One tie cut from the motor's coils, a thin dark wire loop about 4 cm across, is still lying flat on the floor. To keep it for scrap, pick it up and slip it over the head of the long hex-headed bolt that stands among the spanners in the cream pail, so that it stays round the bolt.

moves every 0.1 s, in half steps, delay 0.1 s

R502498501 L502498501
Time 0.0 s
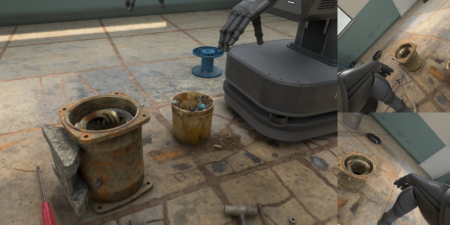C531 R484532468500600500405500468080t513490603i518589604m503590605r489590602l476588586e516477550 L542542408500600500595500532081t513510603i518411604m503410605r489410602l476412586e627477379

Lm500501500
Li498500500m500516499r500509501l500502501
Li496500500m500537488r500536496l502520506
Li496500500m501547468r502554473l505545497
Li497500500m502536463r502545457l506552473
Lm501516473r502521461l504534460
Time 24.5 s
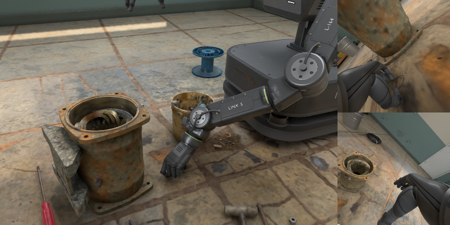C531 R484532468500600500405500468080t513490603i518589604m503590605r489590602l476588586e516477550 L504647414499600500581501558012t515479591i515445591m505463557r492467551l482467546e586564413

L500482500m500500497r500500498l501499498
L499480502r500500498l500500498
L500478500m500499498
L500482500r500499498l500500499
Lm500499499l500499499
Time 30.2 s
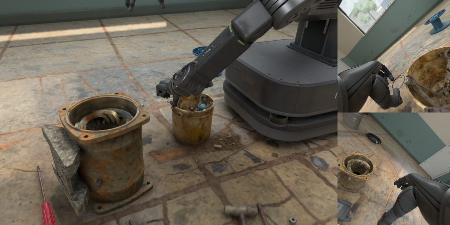C531 R484533468500600500405500468080t513490603i518589604m503590605r489590602l476588586e516477550 L500607460485595529549532419011t514478591i515446591m505463556r492465550l482466545e559518405

L500498500
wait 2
L504500505500506500500
L510502512500512500500
L515504515e497508505
L515504515e504512497
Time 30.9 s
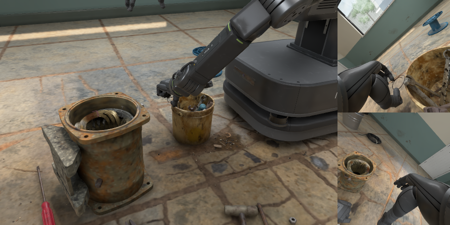C531 R484533468500600500405500468080t513490603i518589604m503590605r489590602l476588586e516477550 L501607461487595529546532417011t514478591i515446591m505463556r492465550l482466545e559518406

L514504512e509514491
L511504508e509514491
L508504506e508514493
L507508504500498500500e511516492
hold
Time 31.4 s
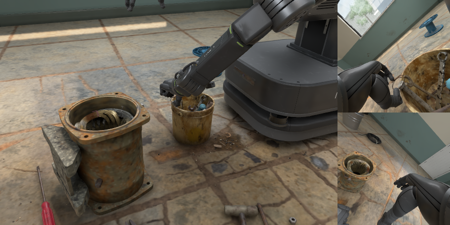C531 R484533468500600500405500468080t513490603i518589604m503590605r489590602l476588586e516477550 L503609463487595529545532417011t514478591i515446591m505463556r492465550l482466545e561521404

hold
L500500500500498500500
hold
hold
hold
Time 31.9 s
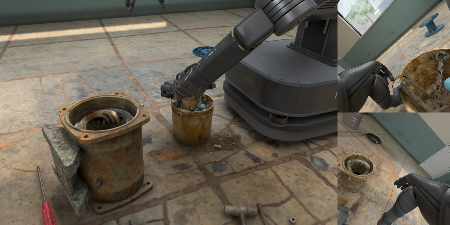C531 R484533468500600500405500468080t513490603i518589604m503590605r489590602l476588586e516477550 L503609463487595529546532417011t514478591i515446591m505463556r492465550l482466545e561522404

L502500501501494503500
L502500501500488504500
L503500499501484507500
L503500499501482507500
L503502499501480507500
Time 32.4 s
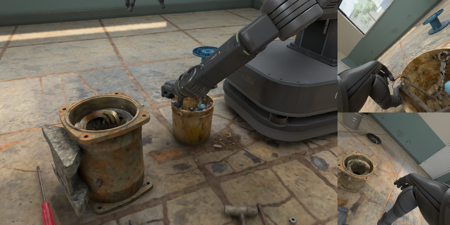C531 R484533468500600500405500468080t513490603i518589604m503590605r489590602l476588586e516477550 L503610463482594528551533421011t514478591i515446591m505463556r492465550l482466545e565525401

L503502499501480507500
L504502500500478509500
L504502497500478513500
L502504496499482511500
L499504497
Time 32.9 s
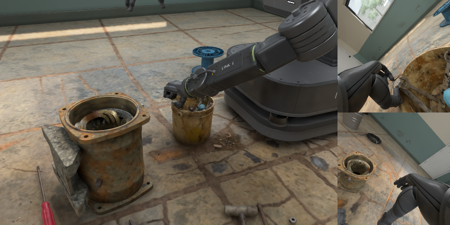C531 R484533468500600500405500468080t513490603i518589604m503590605r489590602l476588586e516477550 L504610463472593525560537429011t514478591i515446591m505463556r492465550l482466545e575536396

L497502501499496502500
L495502504498500499500
L495500504495500497500i500502499m500500501l500500501
L495500504490498493500
L497500505486498488500
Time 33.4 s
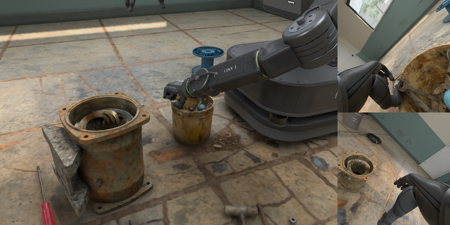C531 R484533468500600500405500468080t513490603i518589604m503590605r489590602l476588586e516477550 L503611463472594522562535430011t514478591i515445591m505463557r492465550l482466546e575536396

L497500505482498483500
L497502505478498482500
L498502504475498480500t500498499i500503499
L501502503476500481500t501497499i501504499m500500499l500500499
L500500500479504484500r500500499
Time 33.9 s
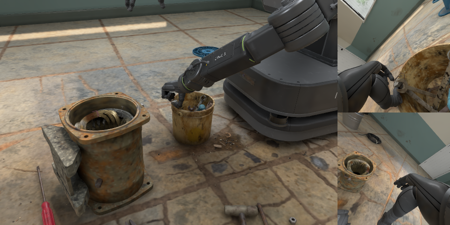C531 R484533468500600500405500468080t513490603i518589604m503590605r489590602l476588586e516477550 L503612463484598507566516427011t514477591i515446591m505463557r492465550l482466546e565526401

L501500498482504486500t501496498i501505498m500500498
L501500498485504490500m500500498r500499498l500499498
L500500500489504494500t500496498
Lt500497498i501504498m500499499
Lt499499499i500503499m500499500l501500501
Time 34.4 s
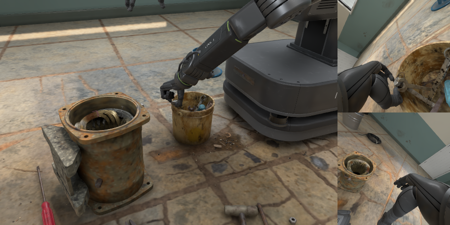C531 R484533468500600500405500468080t513490603i518589604m503590605r489590602l476588586e516477550 L503612463491600498565505424010t515477591i515446592m505463555r492464548l482465544e558518407

Lm500500501r500501501
Lm500500502r500501502
Ll500501501
Li500501499r499500500
Lt501500500i500500499m500500499r500499499l500500499
Lt500501500i500499500l500499499
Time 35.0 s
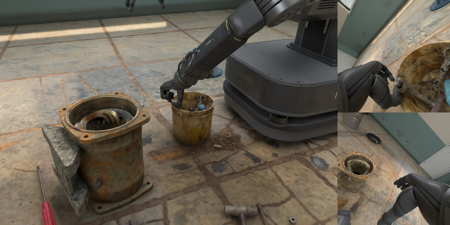C531 R484533468500600500405500468080t513490603i518589604m503590605r489590602l476588586e516477550 L503612463491600498564504424011t514477591i515445591m505463556r492465550l482466545e558518407

Lt500502500i500498500
Lt499503500i499497500
Lt499504500i499496500
Lt499505500i499494500m500500503r500500502l500500501
Lm500500505l500500503
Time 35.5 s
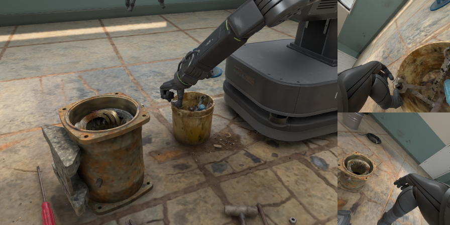C531 R484533468500600500405500468080t513490603i518589604m503590605r489590602l476588586e516477550 L503612463491600498564504424016t513481591i514442591m505463555r492464549l482465544e558518407

Lt500502500m500500505r500502503l500502504
Lm500500504r500502503
L501496498r500501504l500500501
L499494497r499500502l500500501
L495490493m500500501r499500502l501500502
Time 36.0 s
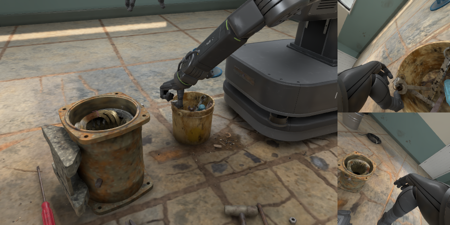C531 R484533468500600500405500468080t513490603i518589604m503590605r489590602l476588586e516477550 L503612463491600498564504424021t513484590i514438591m505463562r492466554l482467548e558517407

L491484491l500500501
L489476487r500500501l500500501
L487466486
L487454486
L485438485
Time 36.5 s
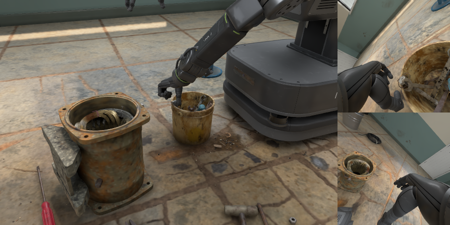C531 R484533468500600500405500468080t513490603i518589604m503590605r489590602l476588586e516477550 L501608460491600498564504424021t513484590i514438591m505463562r491466555l482467550e557511408

L485422485
L487410486
L490412488
L491422491e502424517
L495442493e507446508
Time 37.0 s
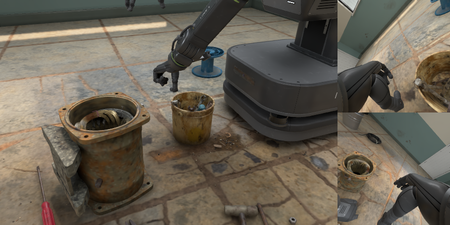C531 R484533468500600500405500468080t513490603i518589604m503590605r489590602l476588586e516477550 L497590457490600498564505424021t513484590i514438591m505463562r492466555l482467550e556492411

L497464496e505472503
hold
hold
hold
hold
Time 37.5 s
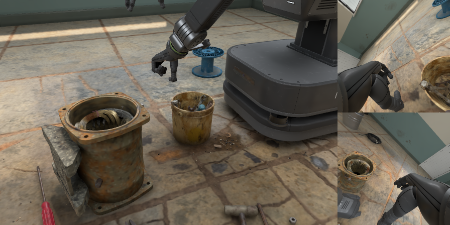C531 R484533468500600500405500468080t513490603i518589604m503590605r489590602l476588586e516477550 L497586457491600498564504424021t513484591i514438591m505463562r492466555l482467550e557489411

hold
hold
hold
hold
hold
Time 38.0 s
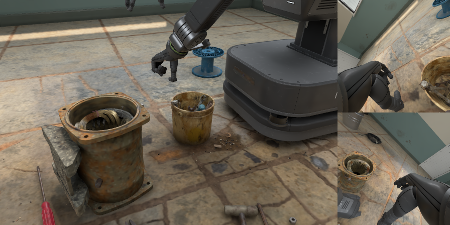C531 R484533468500600500405500468080t513490603i518589604m503590605r489590602l476588586e516477550 L497586457491600498564504424021t513484590i514438591m505463562r492466555l482467550e557489411

hold
hold
hold
hold
hold
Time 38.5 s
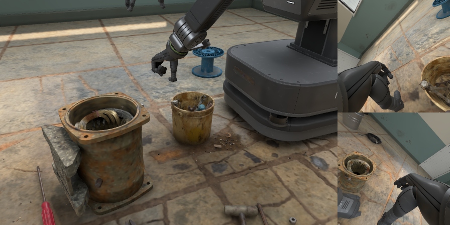C531 R484533468500600500405500468080t513490603i518589604m503590605r489590602l476588586e516477550 L497586457491600498564504424021t513484590i514438591m505463562r492466555l482467550e557489411

done
